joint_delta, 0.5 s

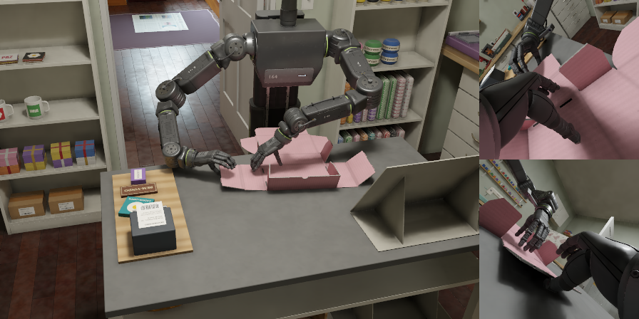R joints 11 58 -28 79 160 -63 -111, 471 -281 41, 32 73 -60, 25 55 80, 50, tips 13 8 104, 18 71 105, 3 71 105, -10 71 102, -23 73 92. L joints 76 9 -97 87 84 -46 -12, 437 -137 29, 0 4 -100, -2 100 4, 81, tips 13 11 103, 18 -86 105, 3 -89 106, -11 -90 102, -23 -85 87. Torso joints 745. Base. Camera 1923 -443 975, -85 12 -52, 13 99 1

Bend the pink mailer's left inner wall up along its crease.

R502491497487496493494499t499500500i500500500r500500500l500500500 L482499487493474519515500t500500500i500497498m500500500r500500500l499497498 T507 B500500500
